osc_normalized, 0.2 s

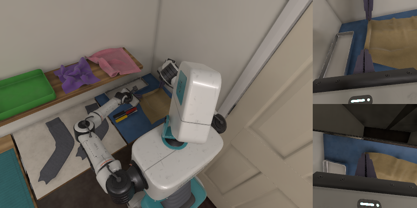R 581 -384 47, 21 -6 -98, -98 -4 -20, 2. L 572 -186 48, 28 -72 -64, -96 -24 -16, 2. Base. Camera -114 309 1020, 45 -44 -77, -58 -80 12

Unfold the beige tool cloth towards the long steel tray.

[0.098, 0.003, -0.115, 0.000, 0.000, 0.000, 0.93, 0.103, 0.006, -0.104, -0.004, -0.007, 0.007, 1.00, 0.000, 0.000, 0.000]
